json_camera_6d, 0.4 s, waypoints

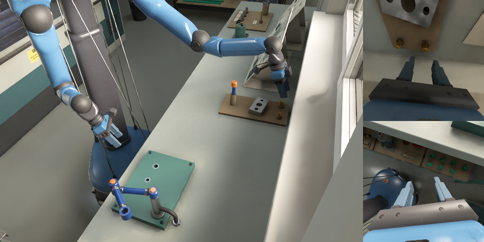R -274 79 1240, 51 65 56, 8 61 -79, 54. L 453 -128 1265, 40 78 49, 43 -63 65, 44. Base. Camera 886, -6 -74 -67
{"right": {"position": [-0.274, 0.079, 1.240], "rotation": [0.854, -0.452, -0.258, 0.083, 0.608, -0.790], "gripper": 0.054}, "left": {"position": [0.453, -0.128, 1.265], "rotation": [-0.810, 0.044, 0.585, 0.433, -0.628, 0.646], "gripper": 0.044}, "base": [0.000, 0.000, 0.000]}

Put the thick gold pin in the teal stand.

{"right": {"position": [-0.274, 0.079, 1.240], "rotation": [0.854, -0.452, -0.258, 0.083, 0.608, -0.789], "gripper": 0.054}, "left": {"position": [0.454, -0.100, 1.291], "rotation": [-0.804, 0.053, 0.592, 0.433, -0.630, 0.645], "gripper": 0.044}, "base": [0.000, 0.000, 0.000]}
